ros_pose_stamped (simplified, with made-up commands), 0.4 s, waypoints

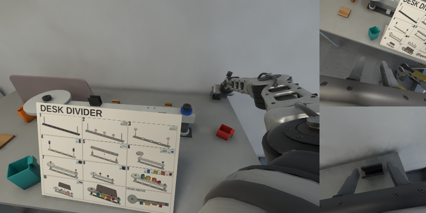R 422 -794 781, 46 -49 -74, -73 -68 0, 68. L 377 293 1065, 44 -37 -82, -65 -76 0, 38. Base. Head -40 38. Camera 106 -56 1250, 60 -51 -62, -64 -76 0
right_pose: {position: {x: 0.4224, y: -0.7943, z: 0.7809}, orientation: {x: 0.856, y: -0.373, z: 0.329, w: 0.143}}
right_gripper: {position: 0.0676}
left_pose: {position: {x: 0.3771, y: 0.2927, z: 1.0646}, orientation: {x: 0.895, y: -0.328, z: 0.283, w: 0.104}}
left_gripper: {position: 0.0382}
base: {forward: 0.0000, left: 0.0000, turn_left: 0.000}
head: {pan: -0.700, tilt: 0.664}

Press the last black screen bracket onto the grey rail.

right_pose: {position: {x: 0.4255, y: -0.7990, z: 0.7719}, orientation: {x: 0.856, y: -0.373, z: 0.329, w: 0.144}}
left_pose: {position: {x: 0.3772, y: 0.2927, z: 1.0645}, orientation: {x: 0.896, y: -0.327, z: 0.283, w: 0.104}}
